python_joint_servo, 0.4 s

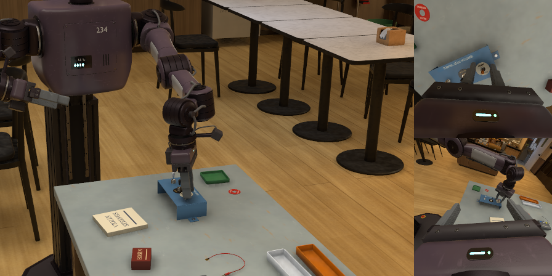R joints 79 81 -71 105 -43 53 -140, 489 -208 1096, 13 93 -34, 94 0 34, 110. L joints 73 -9 -10 19 -57 -89 -56, 683 62 884, 7 9 -99, 82 -57 0, 33. Torso joints 678. Camera 2121 -649 1606, -83 44 -34, 46 89 2
right.servo_j([1.377, 1.420, -1.238, 1.836, -0.747, 0.933, -2.444])
right.gripper.move(0.110)
left.servo_j([1.269, -0.165, -0.179, 0.338, -0.992, -1.550, -0.978])
left.gripper.move(0.033)
torso.move(0.678)

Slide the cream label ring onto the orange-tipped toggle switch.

right.servo_j([1.377, 1.421, -1.238, 1.837, -0.747, 0.934, -2.444])
left.servo_j([1.263, -0.163, -0.187, 0.340, -0.987, -1.542, -0.981])
left.gripper.move(0.027)
